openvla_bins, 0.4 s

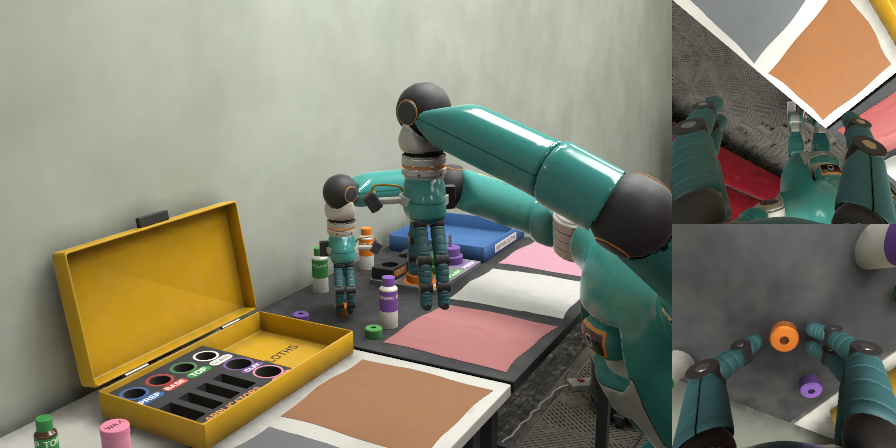R 15 162 1691, 3 97 24, 9 24 -97, 48, tips 0 -33 145, 12 32 146, -12 32 146. L 121 78 1114, 3 97 24, -9 -24 97, 126, tips 0 75 145, 12 -74 147, -12 -74 147. Base. Camera 597, -3 -97 -24

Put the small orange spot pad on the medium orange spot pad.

128 136 130 128 128 128 97 128 128 128 128 128 128 128 128 128 128 128 128 128 128 128 255 128 128 128 128 128 128 128 128 128 128 128 128
